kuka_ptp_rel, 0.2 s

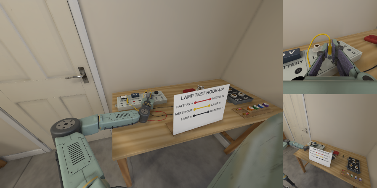R joints -19 87 105 119 13 -52 79, 706 -449 91, 66 -75 -10, -75 -66 0, 11. Torso joints 606. Base. Head -33 36. Camera 229 -48 552, 68 -44 -59, -54 -84 0

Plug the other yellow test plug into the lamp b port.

PTP_REL {A1 0.68, A2 -0.55, A3 0.20, A4 -1.04, A5 0.49, A6 0.22, A7 -0.12}
GRIP(0.0)
